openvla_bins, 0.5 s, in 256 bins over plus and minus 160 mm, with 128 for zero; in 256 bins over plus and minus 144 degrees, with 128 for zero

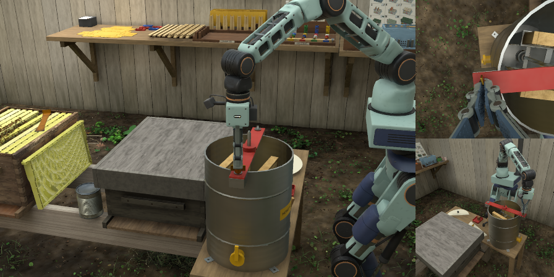R 85 64 1334, 3 92 39, 9 -39 92, 3. Base. Camera 1000, -2 -92 -40

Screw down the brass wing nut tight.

128 128 129 130 180 151 1 128 128 128
